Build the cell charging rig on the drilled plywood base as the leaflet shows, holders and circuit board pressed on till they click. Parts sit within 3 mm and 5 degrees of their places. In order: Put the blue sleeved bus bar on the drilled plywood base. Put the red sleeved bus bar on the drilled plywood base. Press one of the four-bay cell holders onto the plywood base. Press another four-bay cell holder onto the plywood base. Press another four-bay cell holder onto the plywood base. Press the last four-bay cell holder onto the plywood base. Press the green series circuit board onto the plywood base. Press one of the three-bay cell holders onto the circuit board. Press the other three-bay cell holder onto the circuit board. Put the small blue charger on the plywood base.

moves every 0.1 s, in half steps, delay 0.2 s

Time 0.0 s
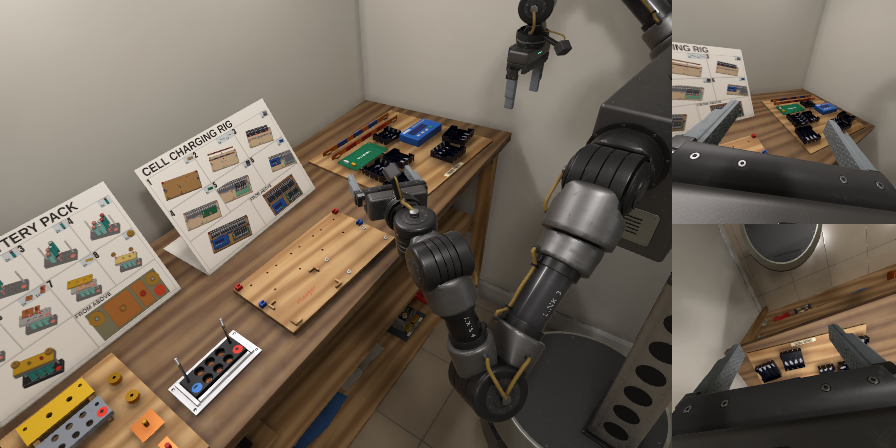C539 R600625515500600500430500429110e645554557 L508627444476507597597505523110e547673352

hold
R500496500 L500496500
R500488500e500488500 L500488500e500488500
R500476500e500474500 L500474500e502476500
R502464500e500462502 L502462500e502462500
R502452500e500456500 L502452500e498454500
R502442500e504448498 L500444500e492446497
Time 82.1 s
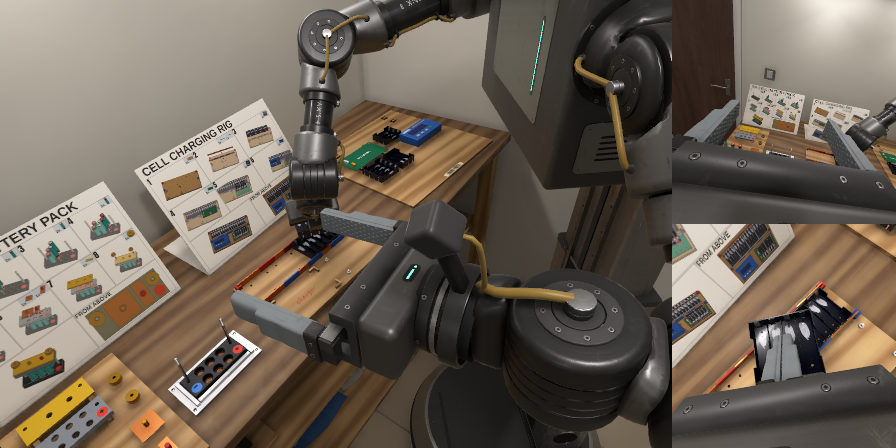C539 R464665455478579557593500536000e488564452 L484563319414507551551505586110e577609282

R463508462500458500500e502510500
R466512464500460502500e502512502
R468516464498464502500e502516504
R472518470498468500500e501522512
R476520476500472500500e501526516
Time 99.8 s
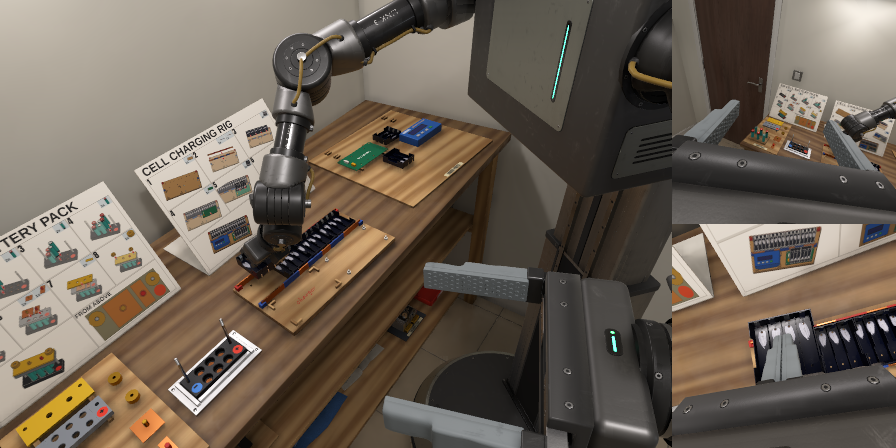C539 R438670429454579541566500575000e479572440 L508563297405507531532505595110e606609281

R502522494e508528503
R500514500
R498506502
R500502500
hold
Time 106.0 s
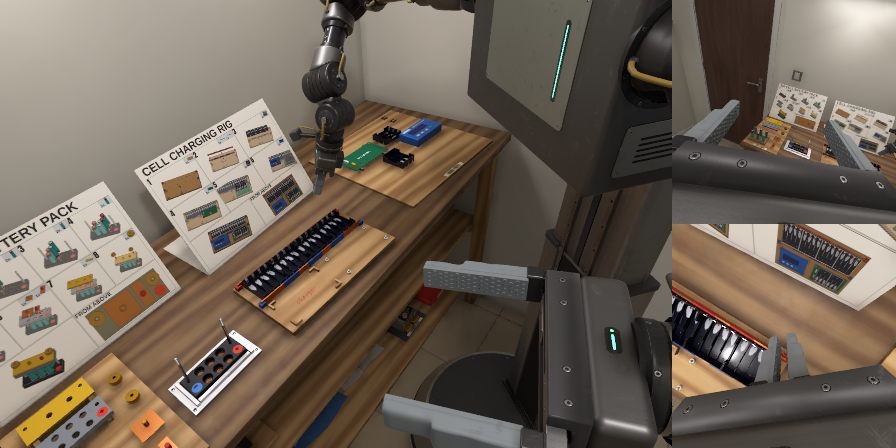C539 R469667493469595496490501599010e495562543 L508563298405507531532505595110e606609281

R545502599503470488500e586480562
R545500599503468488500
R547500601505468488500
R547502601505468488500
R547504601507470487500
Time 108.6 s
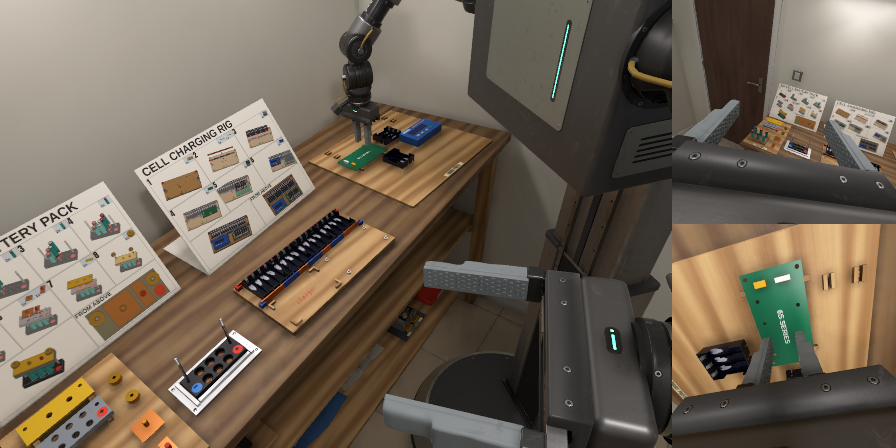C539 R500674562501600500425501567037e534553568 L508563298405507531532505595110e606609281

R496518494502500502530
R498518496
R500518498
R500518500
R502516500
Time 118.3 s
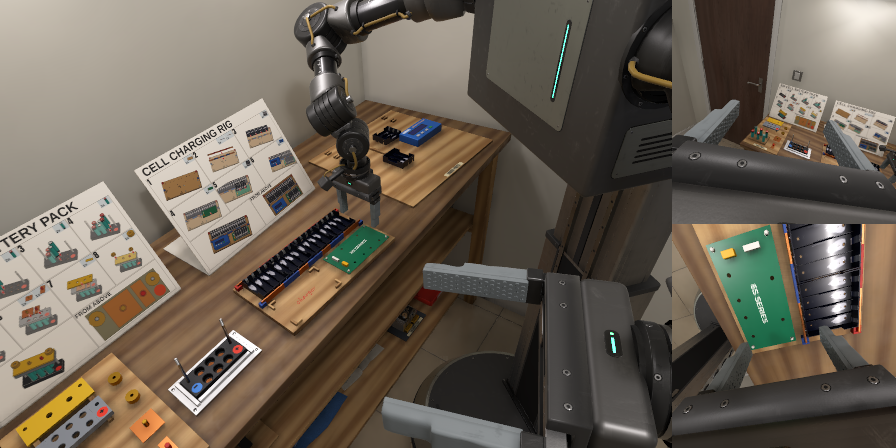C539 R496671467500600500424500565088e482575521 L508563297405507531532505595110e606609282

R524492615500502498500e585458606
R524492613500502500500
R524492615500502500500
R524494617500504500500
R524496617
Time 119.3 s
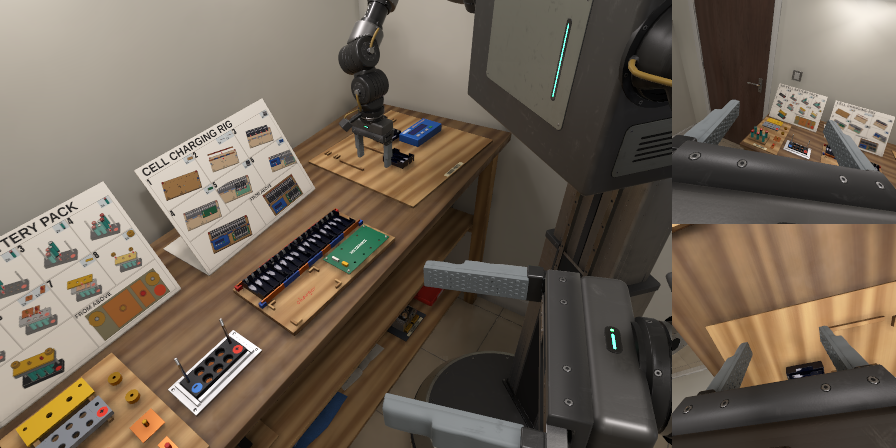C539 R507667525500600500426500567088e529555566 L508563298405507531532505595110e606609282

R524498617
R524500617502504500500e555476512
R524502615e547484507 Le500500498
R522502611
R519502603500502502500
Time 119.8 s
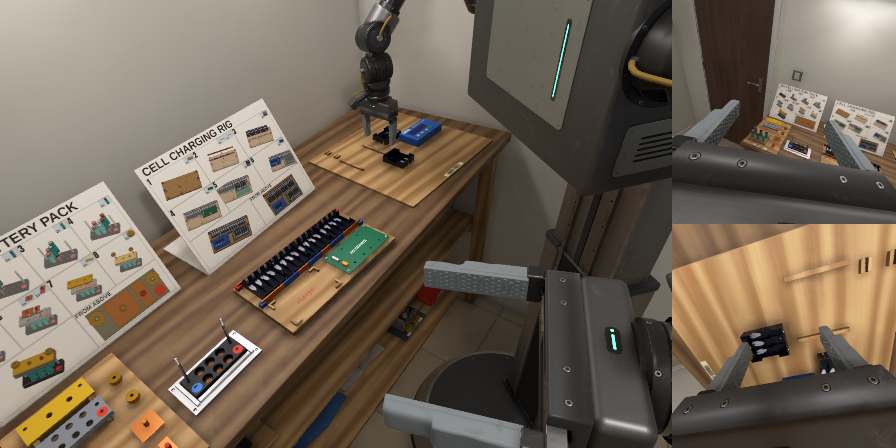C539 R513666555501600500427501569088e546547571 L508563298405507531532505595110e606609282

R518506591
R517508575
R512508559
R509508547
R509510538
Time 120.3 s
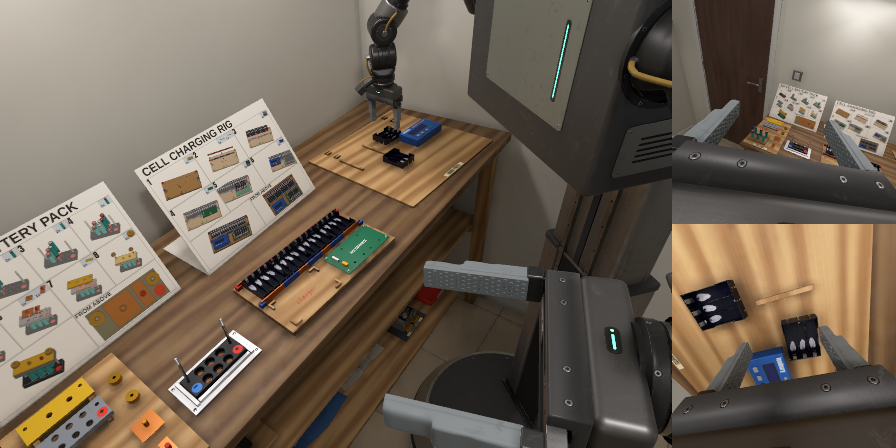C539 R518668579500600500428500570088e551545572 L508563298405507531532505595110e606609281

R506512526500502500500
R503514518
hold
hold
R500500500
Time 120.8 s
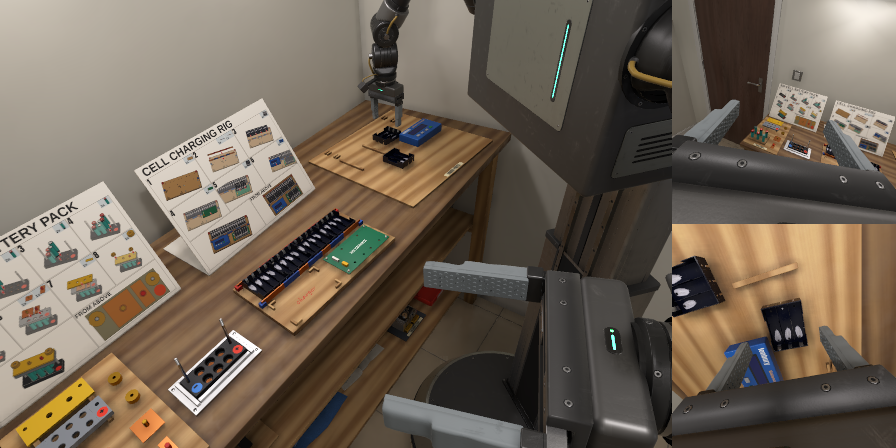C539 R520670588500600500429500570088e548547572 L508563298405507531532505595110e606609281

hold
R500500500500500500460
R500504500500500500460
R500510500502500500460
R500516500502500500460
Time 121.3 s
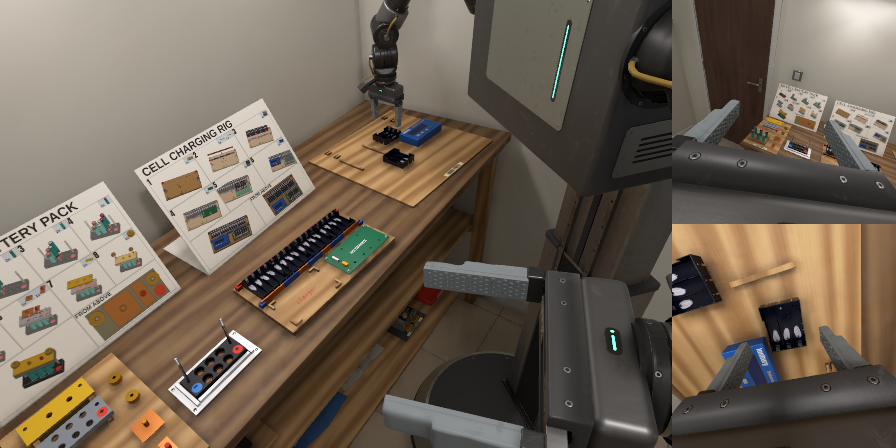C539 R520671588500600500429500570083e548547572 L508563298405507531532505595110e606609281

R500520500500500500468
R500522500
R500522500500502500500
R498522500
R500522500
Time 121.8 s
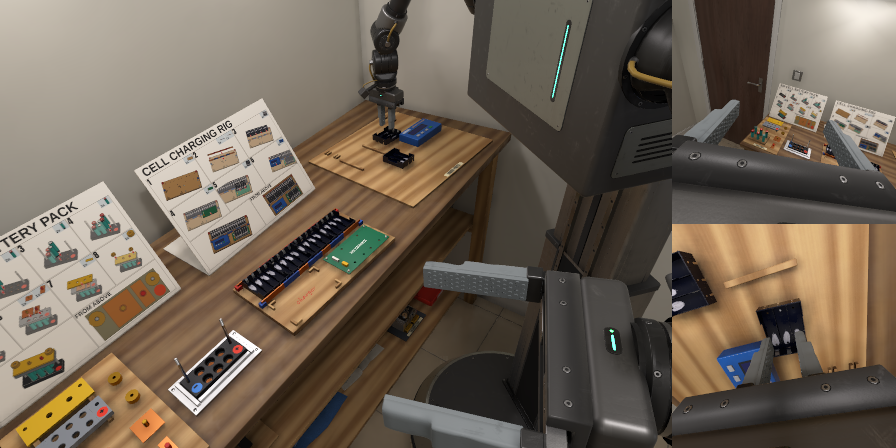C539 R520675588500600500429500570029e545549571 L508563298405507531532505595110e606609281

R500522498
R500520500
R500516500
R502514500
R500514500
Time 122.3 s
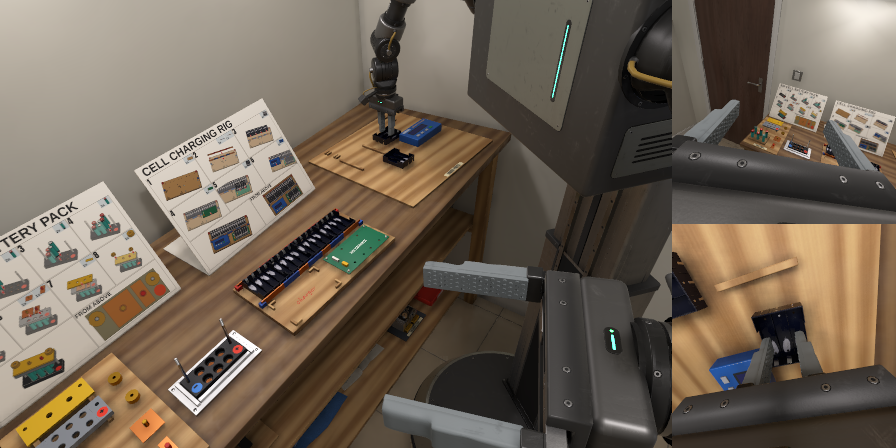C539 R520681588500600500430500571029e540553570 L508563298405507531532505595110e606609281

R500514500
R500512500
R500510500
R500506500
hold
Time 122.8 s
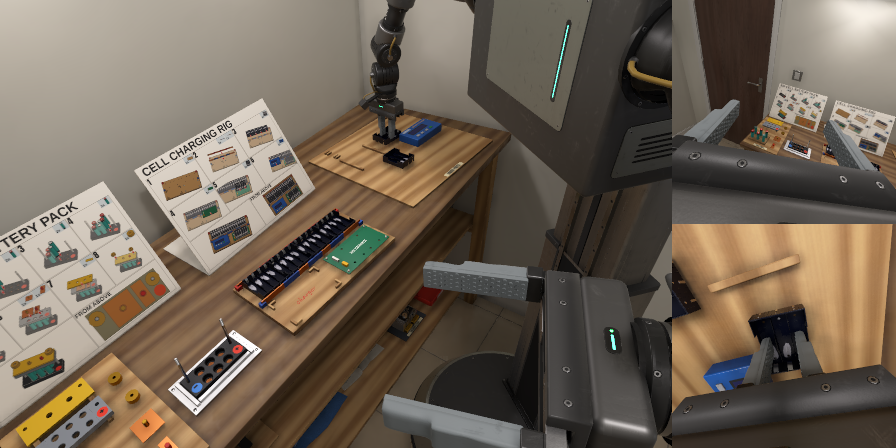C539 R520685588500600500430500571029e536556569 L508563298405507531532505595110e606609281

hold
R500500500500500500471
hold
hold
hold
hold
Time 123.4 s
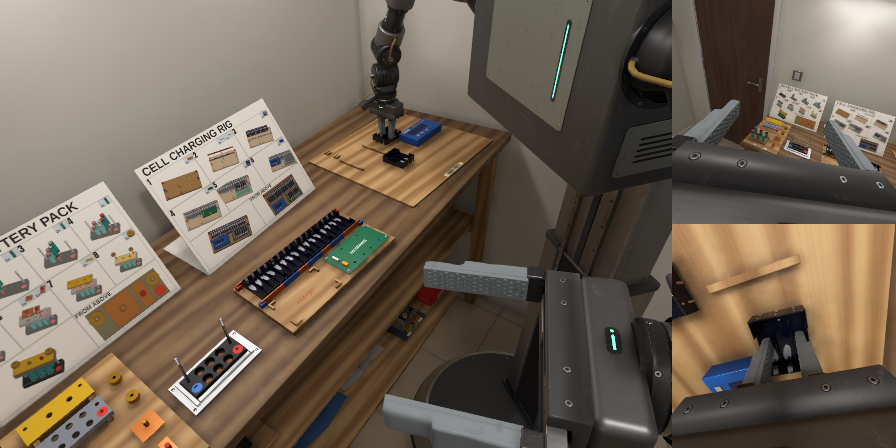C539 R520685588500600500430500571020e536557568 L508563298405507531532505595110e606609281

R500490500
R500474500
R500458498500502500500
R499446492500504500500
R494444472500510500500
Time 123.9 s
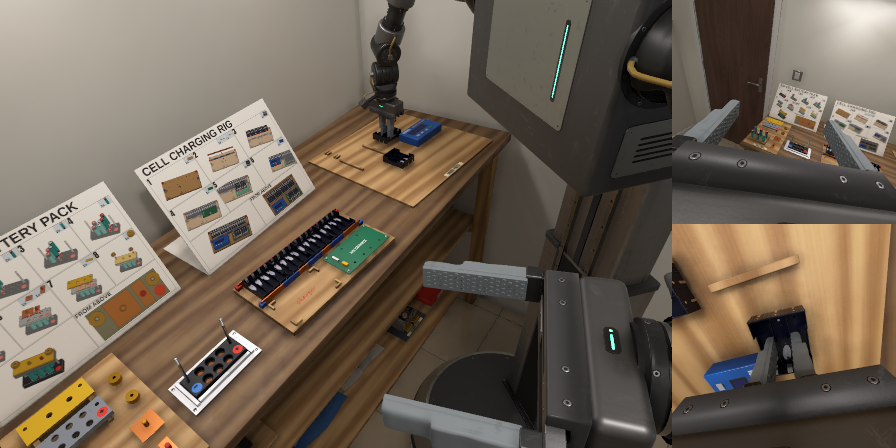C539 R520683589500600500430500571019e538555569 L508563298405507531532505595110e606609282

R488452447500520500500
R483464421500528498500
R480474405500532498500
R475480397500532500500
R475484393500532500500
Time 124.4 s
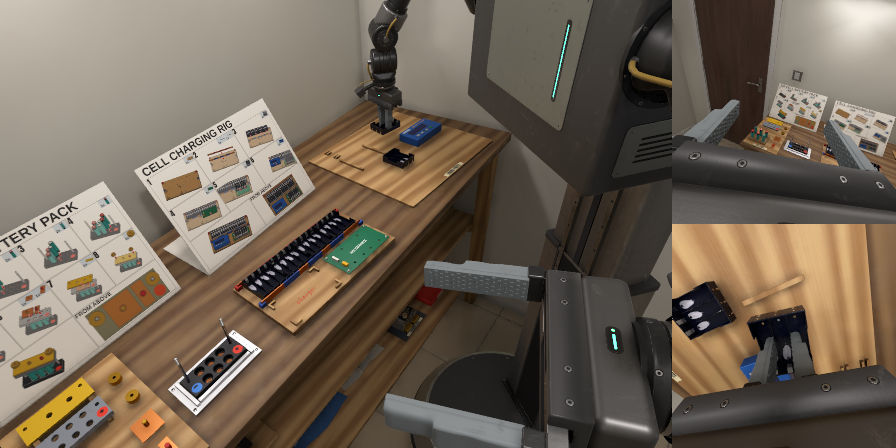C539 R518671579500600501439499579019e548547572 L508563298405507531532505595110e606609282

R477488393498532500500
R477492393498532500500
R477492393500532500500
R475494391500530500500
R477494391500530500500
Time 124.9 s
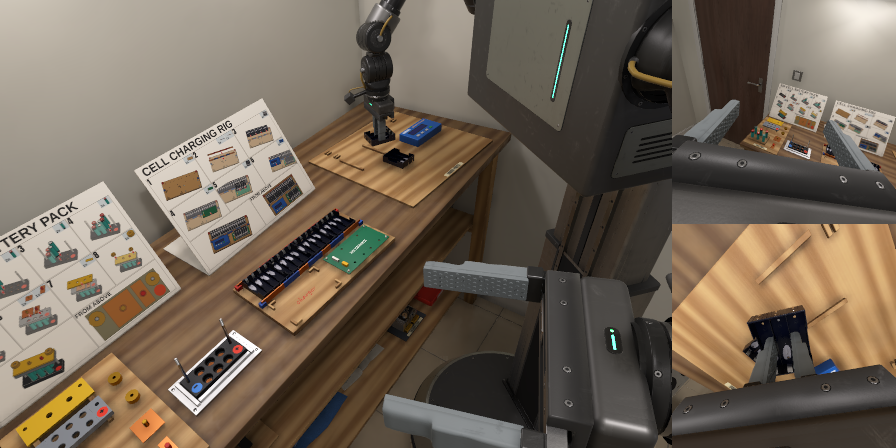C539 R512667553500600500464500593019e545548571 L508563298405507531532505595110e606609281

R477496391500532500500
R477496391500532500500
R477498391498532500500
R477498393500530500500
R475498391500530500500e400538443
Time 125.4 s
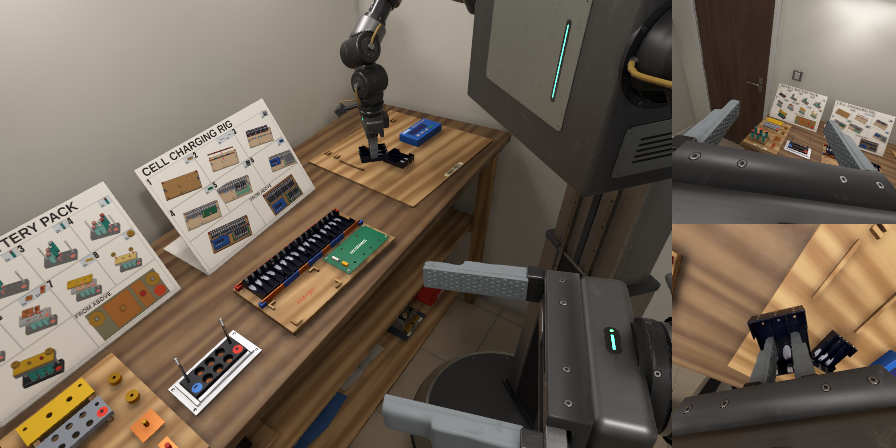C539 R506666525500600501490499600019e529556566 L508563298405507531532505595110e606609281

R475498391500530498500e397538431
R477498391500532498500e401538423
R478500389500532500500e404538414
R477502391500532500500e403528402
R477502391500532500500e407520394
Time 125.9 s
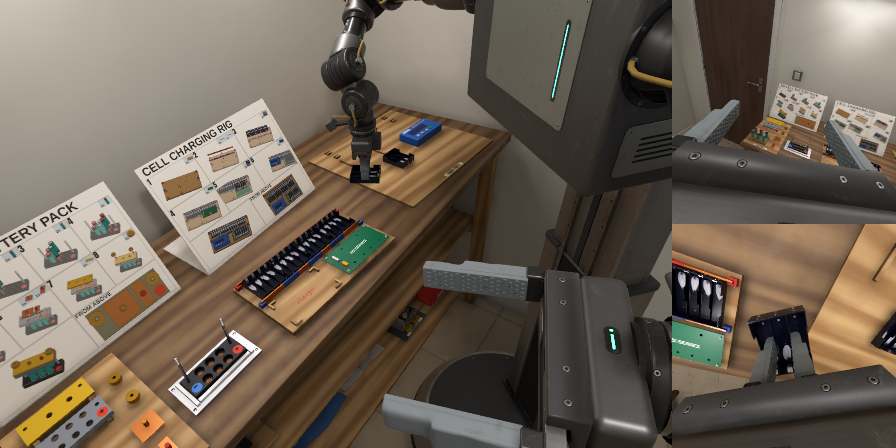C539 R500665498501600500516500599019e506566552 L508563298405507531532505595110e606609282

R475504391500532500500
R475506391500530500500
R477508393500530500500
R479510399500530500500
R482512411500526500500
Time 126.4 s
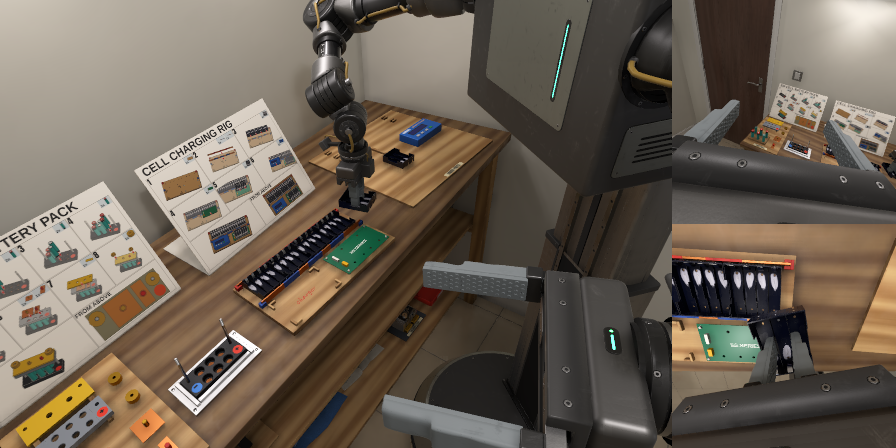C539 R494666471500600500542500591019e484572526 L508563298405507531532505595110e606609282

R485516427500520500500
R490518443500516502500
R491522459500512502500
R494524470500510500500
R497526482
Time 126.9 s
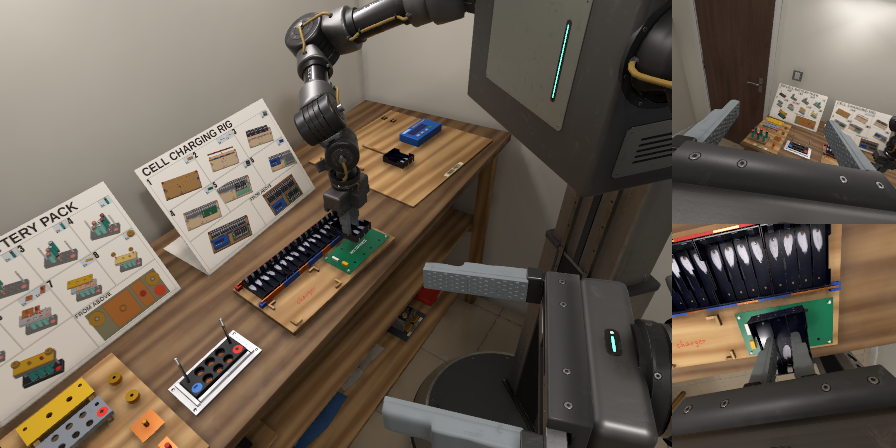C539 R490670450501600501560499580019e476578504 L508563297405507531532505595110e606609282

R499526492498502500500
R498518498
hold
hold
hold
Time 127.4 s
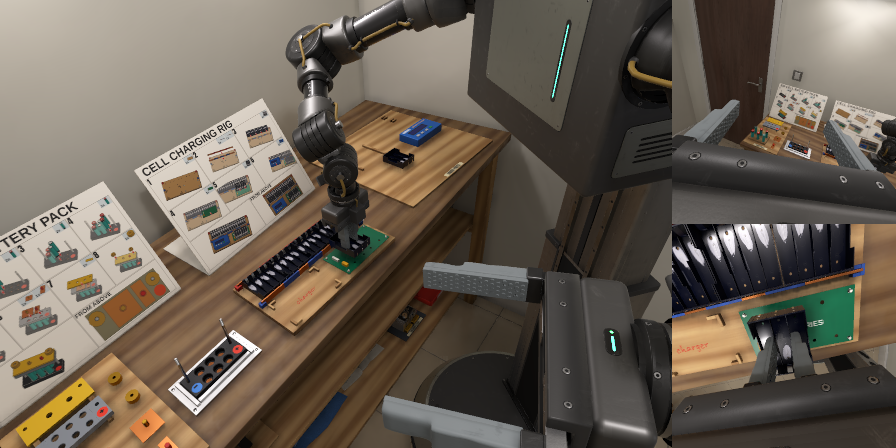C539 R489676446500600500564499577019e477582500 L508563298405507531532505595110e607609282

R500502500
R500506500500502502500
R500512500
R500516502
R498518502
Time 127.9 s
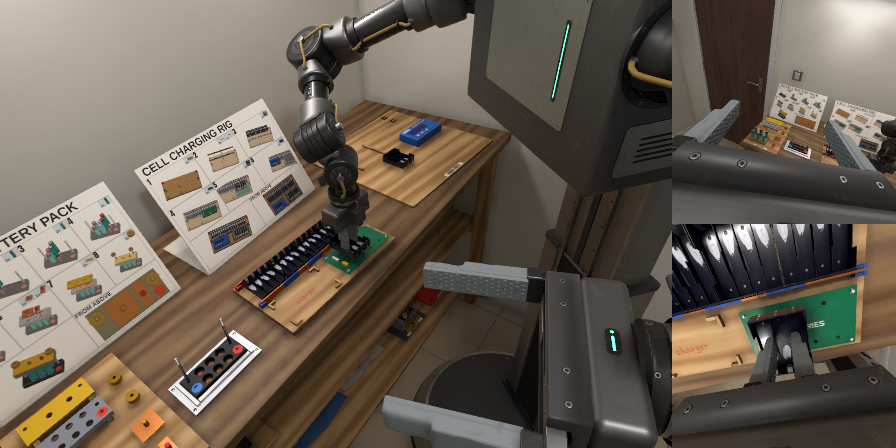C539 R489677446500600500564500577019e477583500 L508563298405507531532505595110e606609282

R500518500
R500512500
hold
hold
hold
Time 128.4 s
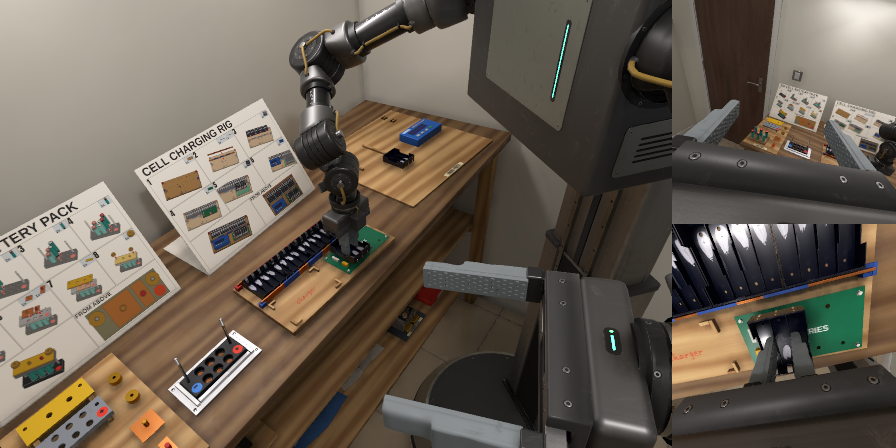C539 R489680446500600500564500577019e478585500 L508563298405507531532505595110e606609282

hold
R500502500500500498500
R500504500
R500508500e498498496
R500510502
R500512502
R500514502
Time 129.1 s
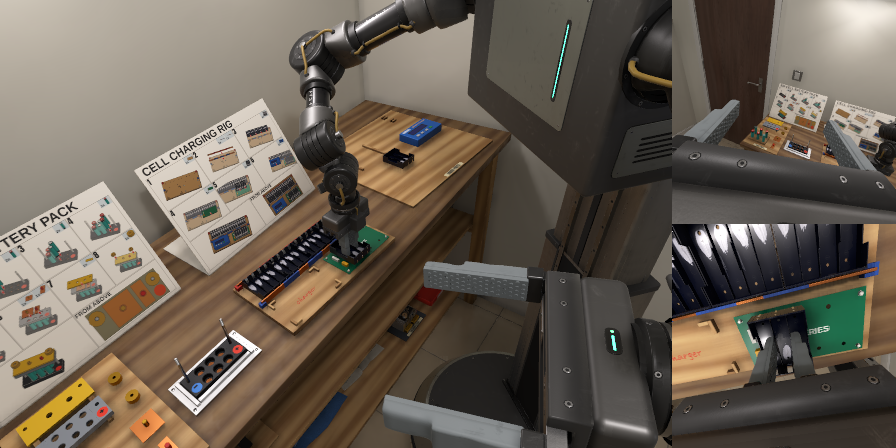C539 R489681446500600500564500577019e478585500 L508563298405507531532505595110e606609282

R500516502
R500518502
R500518502
R500518502
R500522502
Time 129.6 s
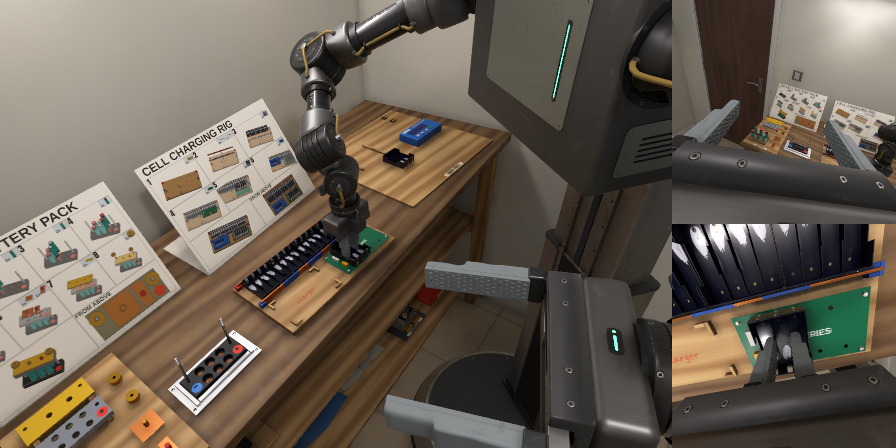C539 R489683446500600500564500577019e478586500 L509563298405507531532505595110e606609282

R498500500500500500500
R498500502
hold
hold
hold
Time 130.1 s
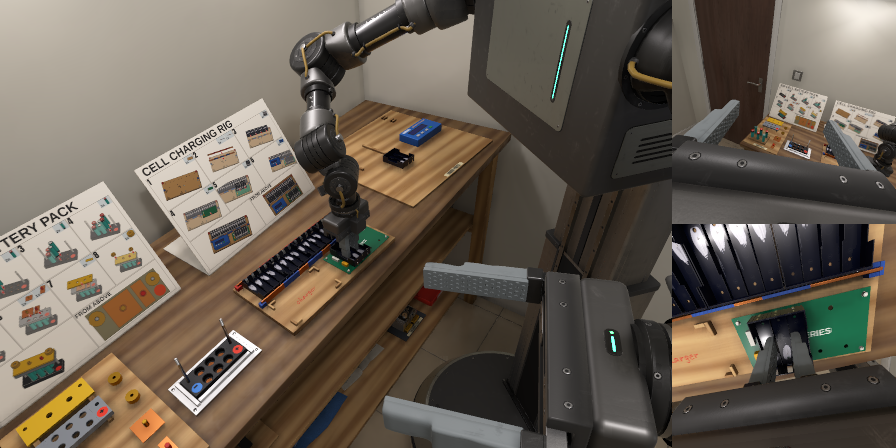C539 R489683446500600500564500577019e478586500 L508563298405507531532505595110e606609281

hold
R500500502500500500510
R500500502500500500509
hold
R500500500
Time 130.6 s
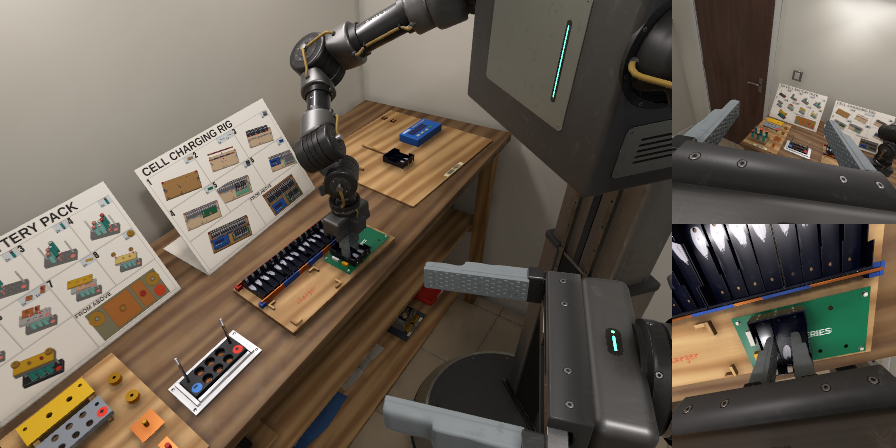C539 R489683446500600500564500577023e478586500 L508563297405507531532505595110e606609281

R500496500
R500482500
R500466502
R503452510
R510448525502500502500
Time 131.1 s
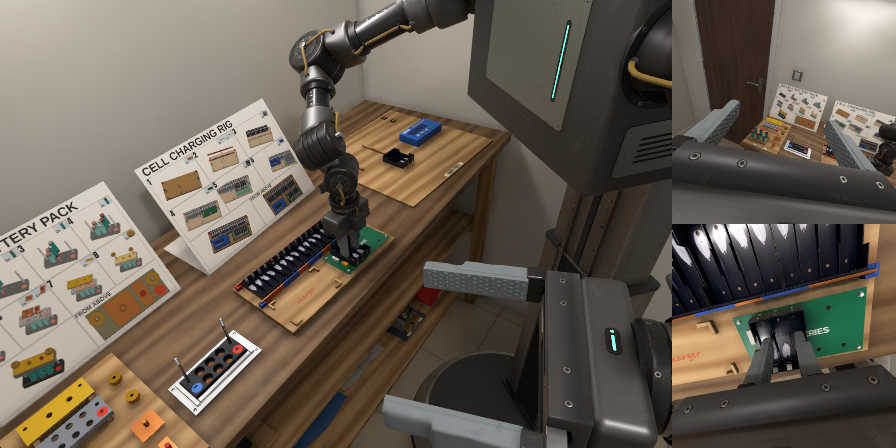C539 R489680446500600500564500577028e478585500 L508563298405507531532505595110e606609281

R522452555504502504500e492454535
R532462582504502504500e502452552
R539472600504502504500e515462573
R541482605504500504500
R541488607504500506500
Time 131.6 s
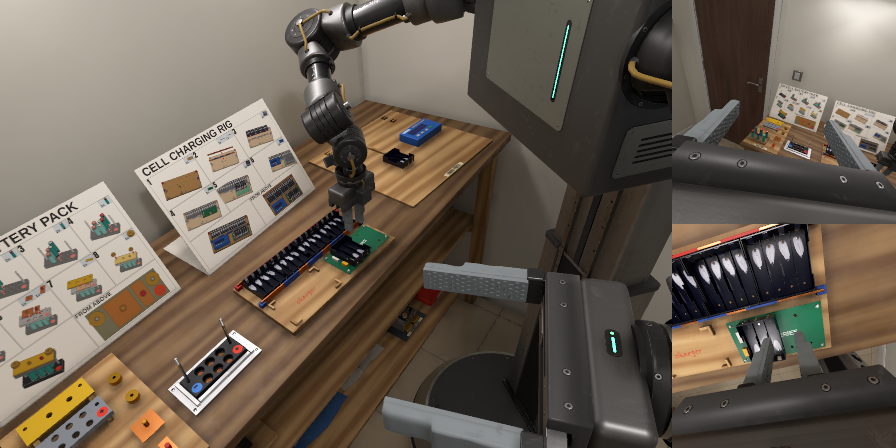C539 R494669461497600502565500576028e478574512 L508563297405507531532505595110e606609282

R541490609506500506500
R541492609506502506500
R541494605504502504500
R541496605504502504500
R541498609504500504500
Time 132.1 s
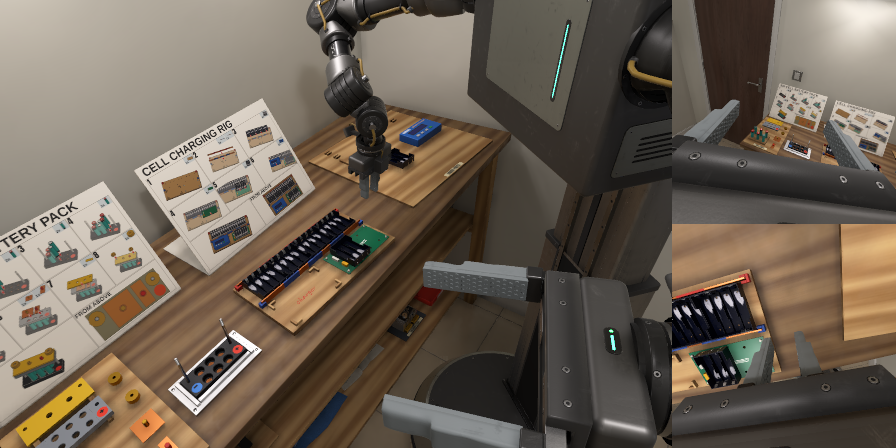C539 R503666485493600506565500576028e488572531 L508563298405507531532505595110e606609282

R541498609504500506500
R541498607504502506500
R541498605504502506500
R541500605504502504500
R539502606504500506500
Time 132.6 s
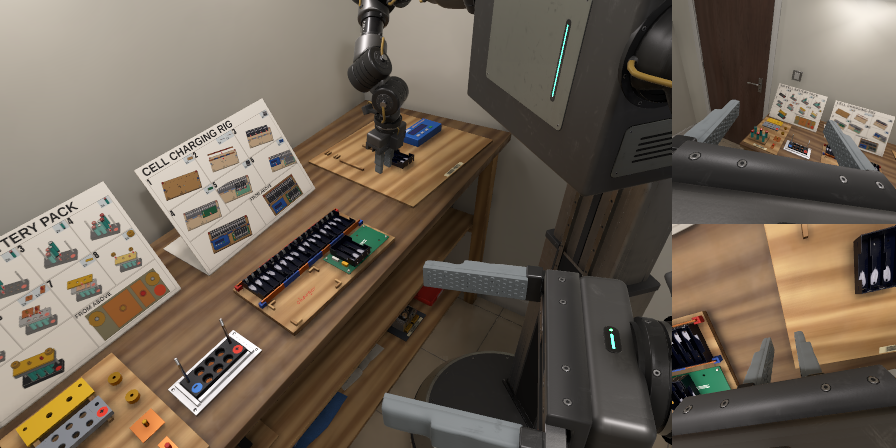C539 R515666515489599510566500575028e521562562 L508563298405507531532505595110e607609282

R537502604504500506500
R532502594504500506500
R527504580
R522506565502500504500
R519508551
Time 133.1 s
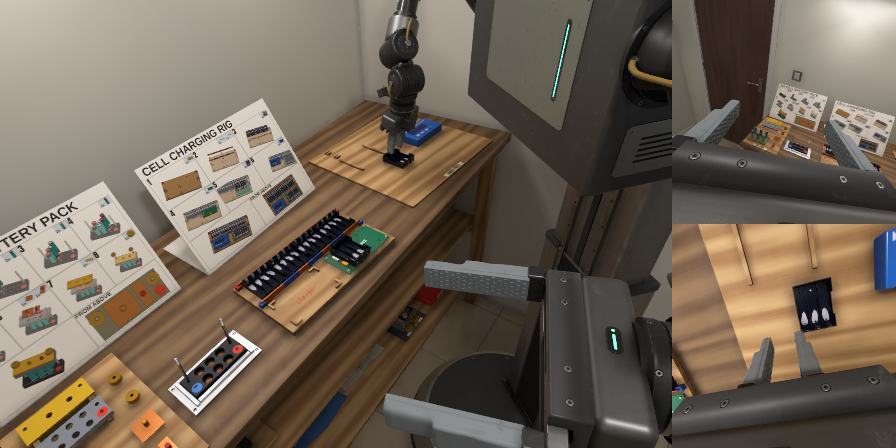C539 R524666539485598514567499574028e544548571 L508563298405507531532505595110e606609282

R515510541
R512512533500500502500
R508514524
R505514516
R500510506
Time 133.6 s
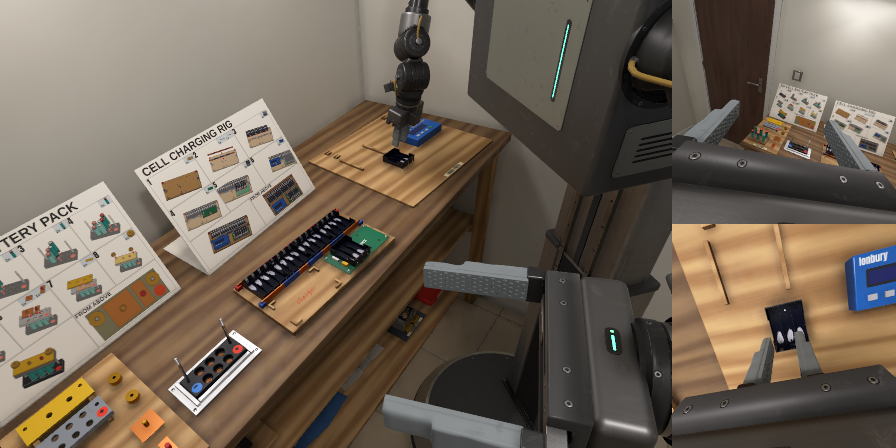C539 R527669549483598515567500574028e548545572 L508563298405507531532505595110e606609282

hold
hold
hold
R498514500
R494530502502502500500
R492542505
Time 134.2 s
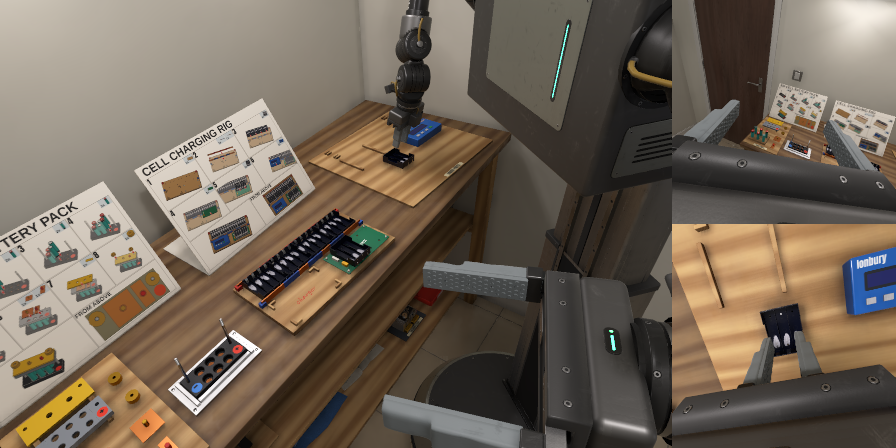C539 R527670550483597515567500574028e547546572 L508563298405507531532505595110e606609282

R490544507
R492540507
R494534504
R496528504
R496522502
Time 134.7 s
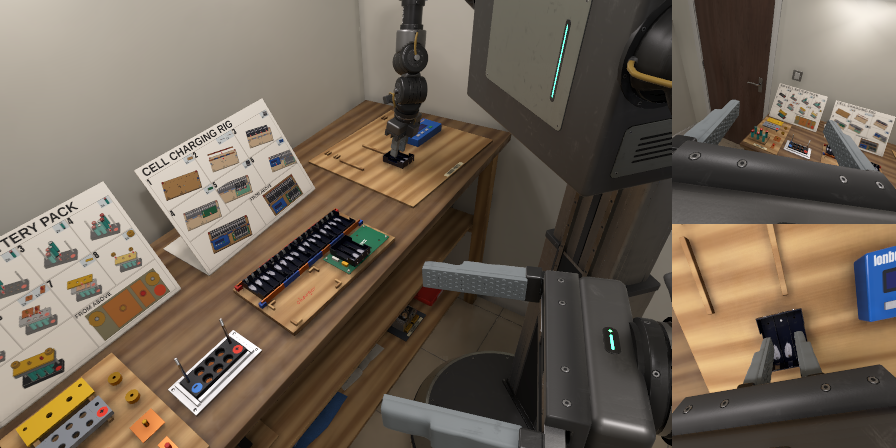C539 R525680551484597516567499574028e540553570 L508563298405507531532505595110e607609282

R498512502
hold
hold
hold
R500500500500500500472
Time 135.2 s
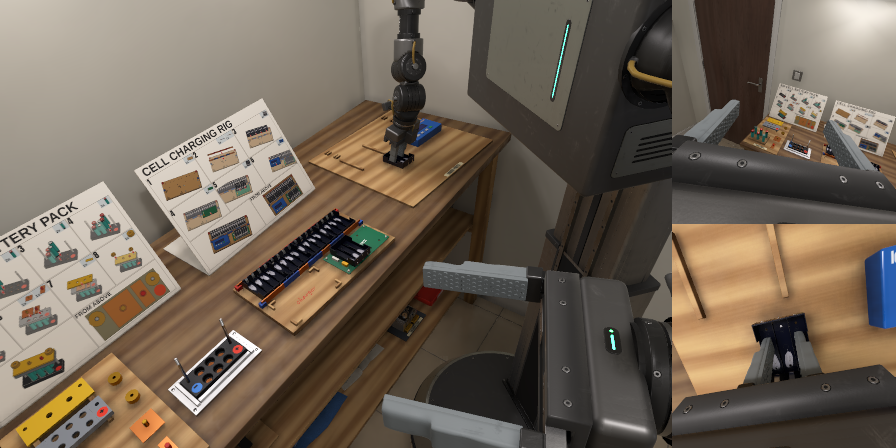C539 R525684552483597516567499574028e537557569 L508563298405507531532505595110e606609282

hold
hold
hold
R500498500
R500484500
R500466500
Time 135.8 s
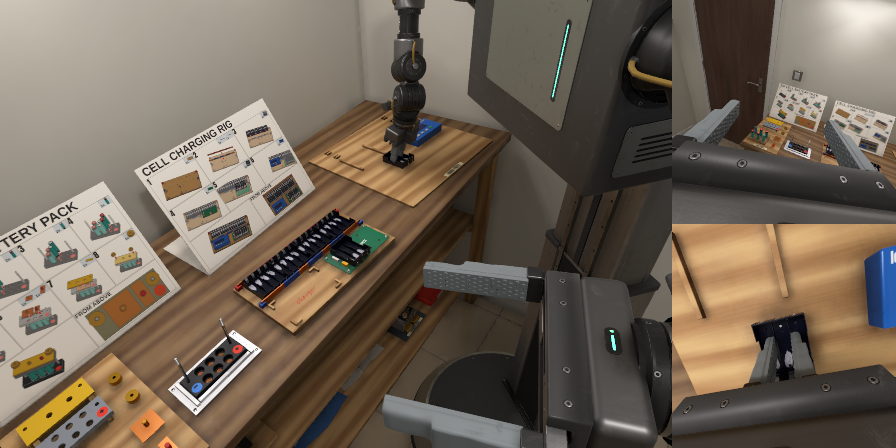C539 R525684552483597516567499574019e537557569 L508563298405507531532505595110e606609282

R500450496
R497440486
R487440459
R479448427
R471462404500498500500
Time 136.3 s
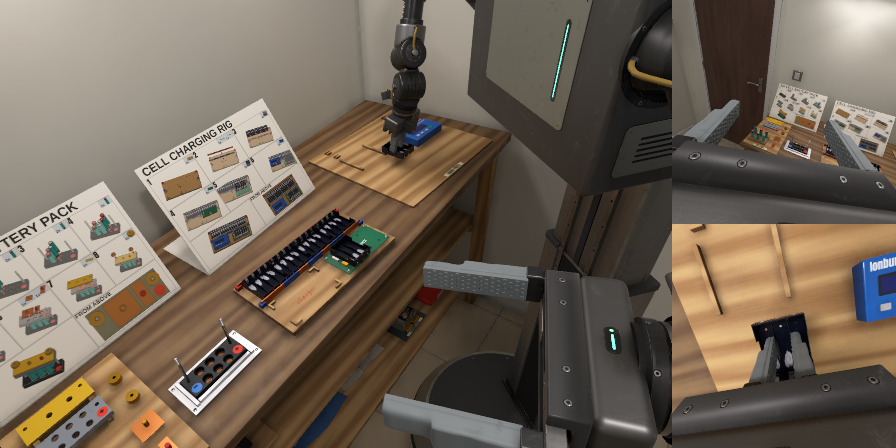C539 R524674550483597516567499574019e543550571 L508563298405507531532505595110e606609282

R467476392
R464484388498498498500
R466488388
R468490390500498500500
R466494388e339586399
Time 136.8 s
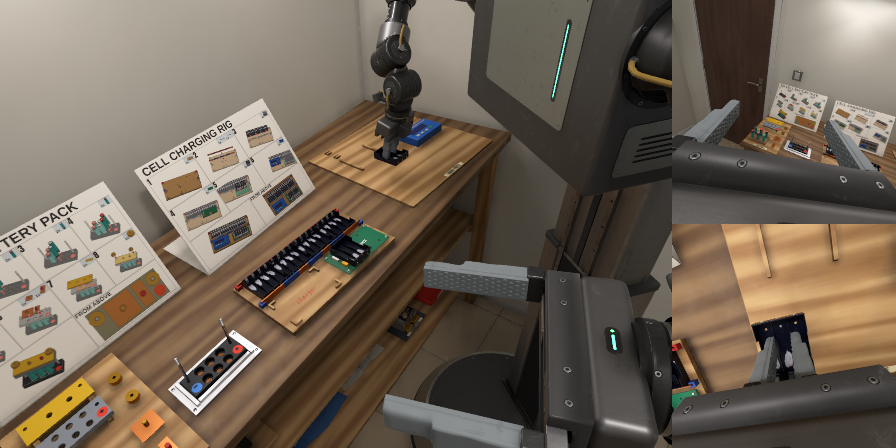C539 R517666525483598515566500575019e535555568 L508563298405507531532505595110e607609282

R464496386e316572360
R462496388e308542325
R462498388504498500500e320512300
R464500390e350486292
R466502390e388478303
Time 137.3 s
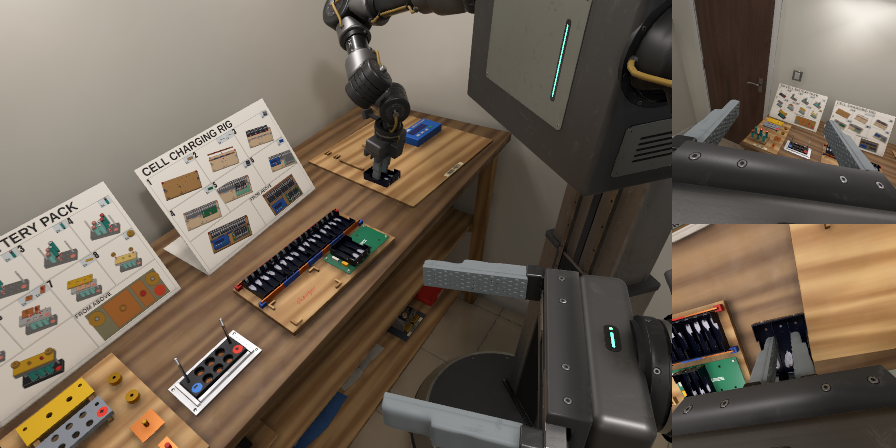C539 R509664497483598513566501576019e497572542 L508563298405507531532505595110e606609281

R469506392e429484336
R473510402500498498500e462494380
R476514413e482502409
R481520433
R484524447
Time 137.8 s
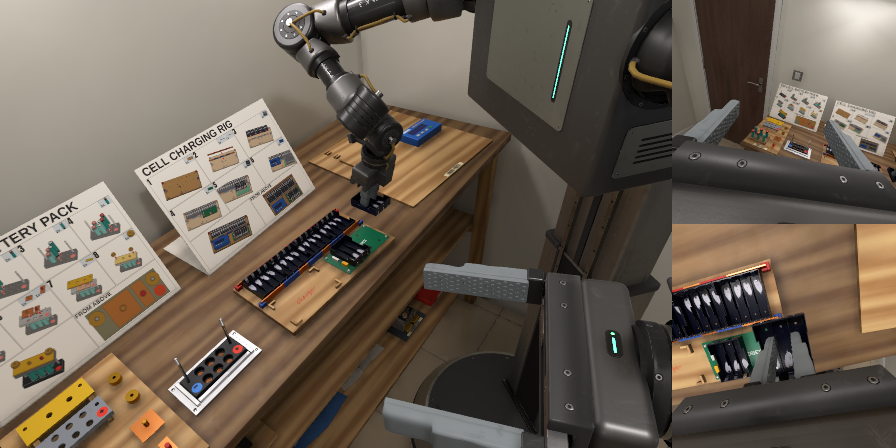C539 R500666468483597515564500577019e471570494 L508563297405507531532505595110e606609282

R489526463
R494528476
R497528490
R498524498
R498514500
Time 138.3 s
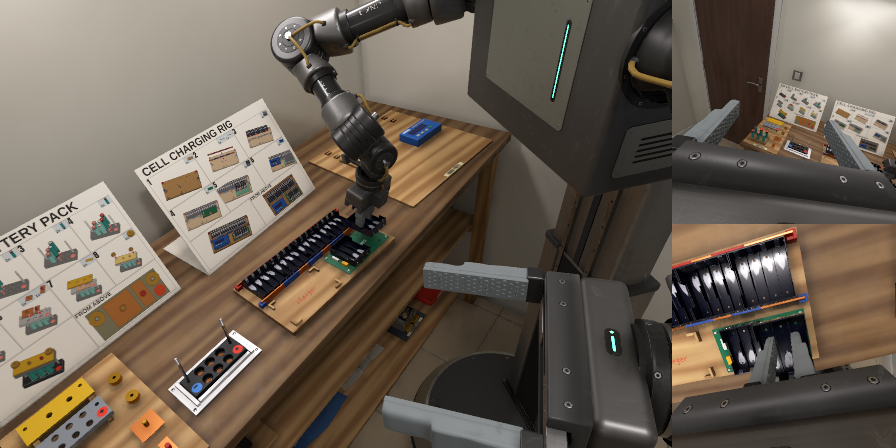C539 R498672460483597515564500577019e472574487 L508563297405507531532505595110e606609282

hold
hold
hold
R500502500500498502500
R500506500
R500510502
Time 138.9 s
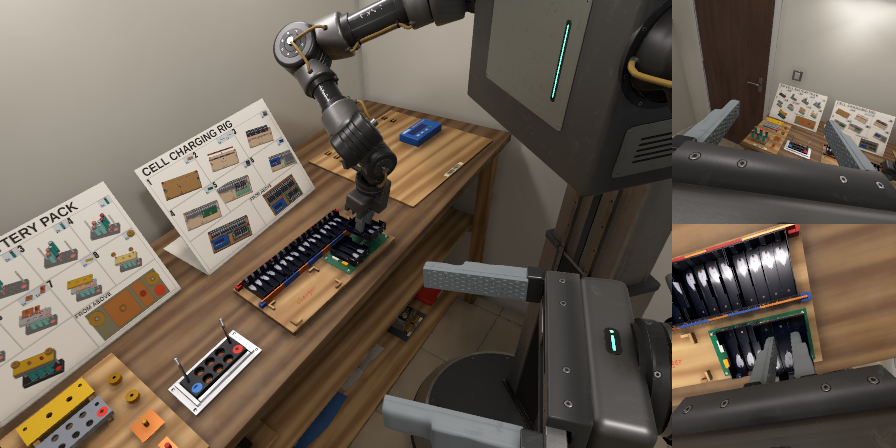C539 R497674459483598514564500577019e472576488 L508563298405507531532505595110e606609282

R500512502
R500514500
R500514500
R498514498
R498514498
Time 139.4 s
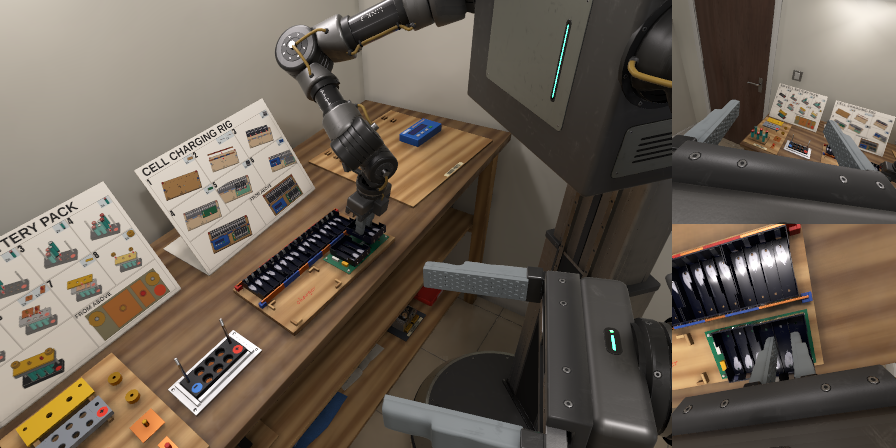C539 R497677460482597514563500577019e473579488 L508563298405507531532505595110e606609282

R498508498
hold
hold
hold
R500500498
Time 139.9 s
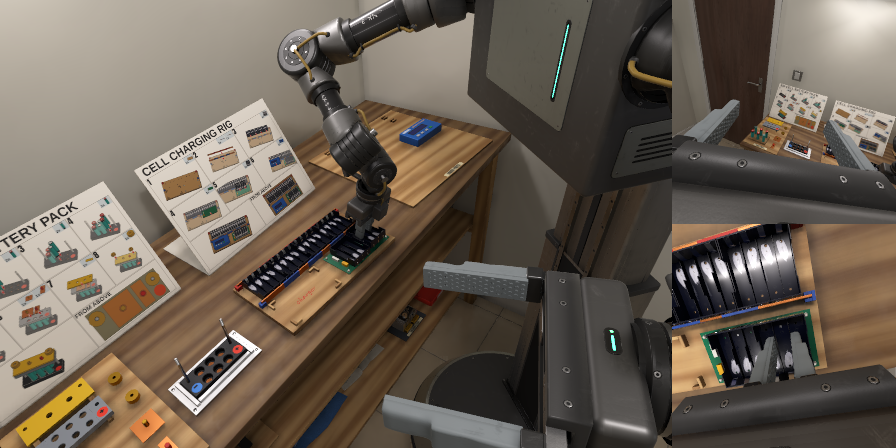C539 R497680459482597514564500577019e474580488 L508563298405507531532505595110e606609282

R502502494502502500500
R504506494
R502508496
R502508500
R500510500
R500514500
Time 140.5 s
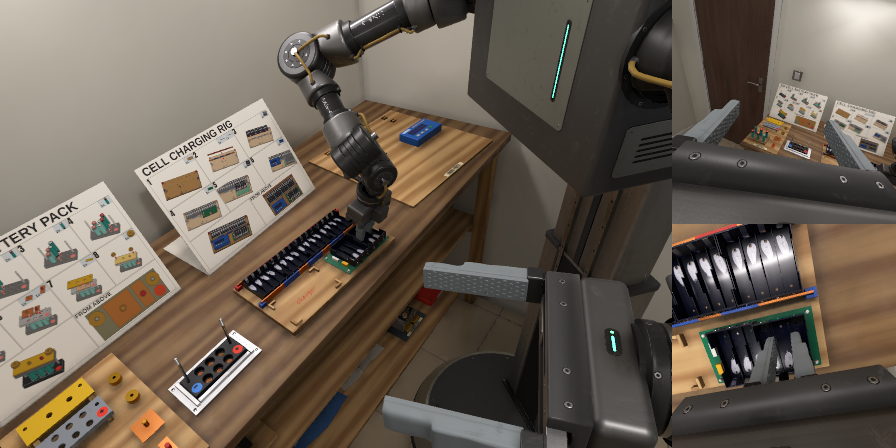C539 R497680458482597515564500577019e474581486 L508563297405507531532505595110e606609282

R500518500
R498500500
R500500500
hold
hold
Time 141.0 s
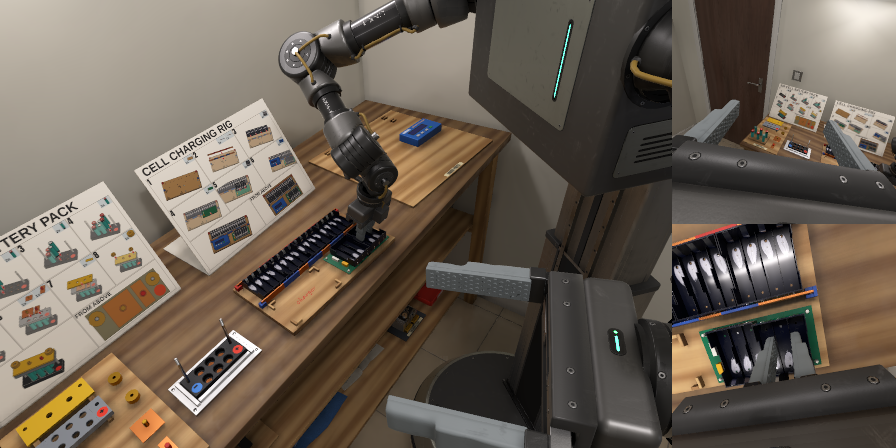C539 R497680458482597515564500577019e474581486 L509563298405507531532505595110e607609282

hold
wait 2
R500498500
R500496500
R500496502
R498498504498500500500
